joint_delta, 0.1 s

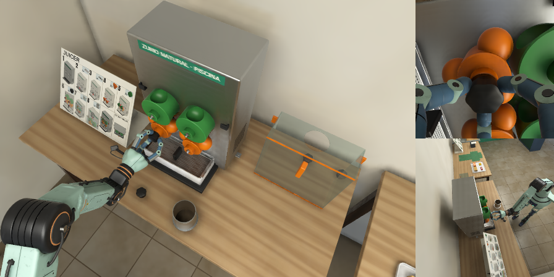R joints 2 43 99 25 -64 27, 707 -126 200, 91 -42 -1, -25 -56 79, 33, tips 0 -25 145, 22 12 146, -21 11 145. Torso joints 198. Base. Camera 162 -371 1095, 53 4 -84, 10 -99 2

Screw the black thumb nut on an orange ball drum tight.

R498497501506503759485t500524488i469482479m529485481 B500500500
